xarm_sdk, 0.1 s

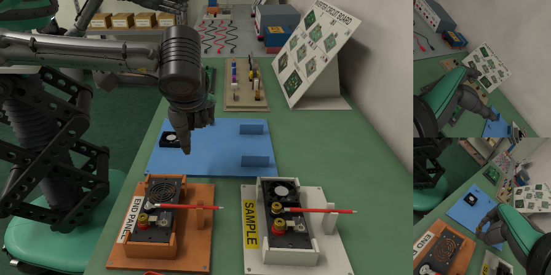R 377 -493 93, 2 1 -100, 28 96 1, 3, tips 15 34 124, 16 59 125, 7 45 62, -10 42 56, -22 42 51. L 447 10 268, 41 -89 -21, -89 -45 13, 96, tips 15 12 123, 21 -106 124, 4 -106 125, -13 -107 122, -28 -104 102. Camera 300 -926 399, 21 80 -56, 96 -27 -3
right.set_servo_cartesian([377.1, -492.7, 93.1, 179.4, 0.9, 163.5])
right.set_gripper_position(25)
right.move_thumb(15.2, 34.4, 124.2)
right.move_index(15.8, 59.0, 125.2)
right.move_middle(6.8, 45.4, 62.3)
right.move_ring(-9.7, 42.4, 55.8)
right.move_little(-21.9, 41.9, 50.9)
left.set_servo_cartesian([447.5, 9.6, 267.8, 147.9, -75.4, -32.0])
left.set_gripper_position(850)
left.move_thumb(15.0, 12.0, 123.1)
left.move_index(21.1, -105.6, 124.2)
left.move_middle(4.0, -106.2, 125.3)
left.move_ring(-12.6, -106.9, 121.5)
left.move_little(-28.1, -104.4, 102.2)

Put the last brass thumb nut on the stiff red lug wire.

right.set_servo_cartesian([334.6, -534.2, 91.9, 179.9, 0.2, 167.2])
right.set_gripper_position(0)
right.move_thumb(15.9, 45.9, 120.2)
right.move_index(17.6, 48.0, 121.3)
right.move_middle(6.7, 45.4, 62.3)
right.move_ring(-9.8, 42.2, 55.8)
right.move_little(-21.5, 41.5, 51.7)
left.set_servo_cartesian([447.6, 10.2, 267.7, 147.9, -75.4, -32.0])
